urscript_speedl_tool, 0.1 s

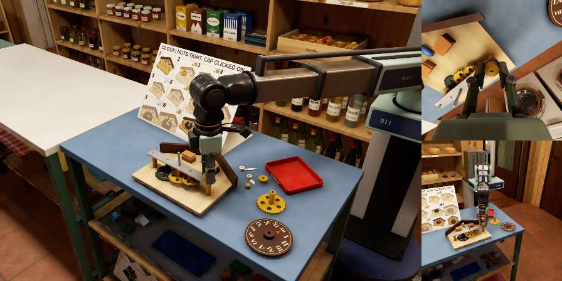R -4 531 690, 0 100 0, 22 0 -98, 27. Base. Camera 621, 0 53 85, 100 0 0

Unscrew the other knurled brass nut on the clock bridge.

speedl(in_tool([0.000, 0.000, 0.000, 0.00, 0.00, 0.40]), a=5)
rq_move(157)
set_base([0.000, 0.000, 0.00])
